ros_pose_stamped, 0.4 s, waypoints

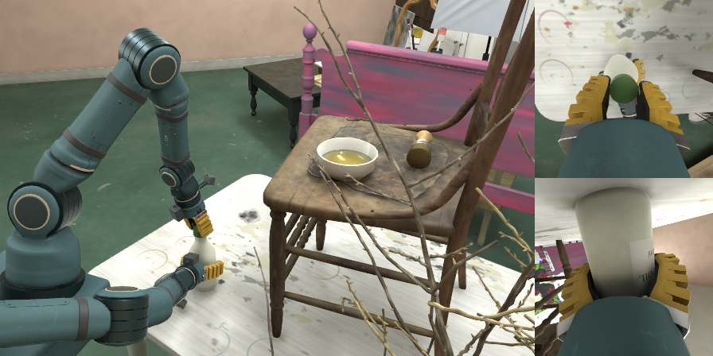R 213 519 637, -4 95 -31, -100 -4 0, 68. L 213 513 769, 14 19 -97, 90 -43 5, 35. Camera 795 -437 1557, -32 80 -50, 93 37 -1
right_pose: {position: {x: 0.2135, y: 0.5194, z: 0.6371}, orientation: {x: -0.584, y: 0.559, z: 0.423, w: 0.409}}
right_gripper: {position: 0.0675}
left_pose: {position: {x: 0.2128, y: 0.5132, z: 0.7687}, orientation: {x: -0.838, y: -0.532, z: -0.110, w: 0.043}}
left_gripper: {position: 0.0346}

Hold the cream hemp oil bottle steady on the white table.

right_pose: {position: {x: 0.2131, y: 0.5207, z: 0.6370}, orientation: {x: -0.585, y: 0.559, z: 0.424, w: 0.406}}
right_gripper: {position: 0.0579}
left_pose: {position: {x: 0.2123, y: 0.5129, z: 0.7651}, orientation: {x: -0.854, y: -0.505, z: -0.119, w: 0.042}}
left_gripper: {position: 0.0067}
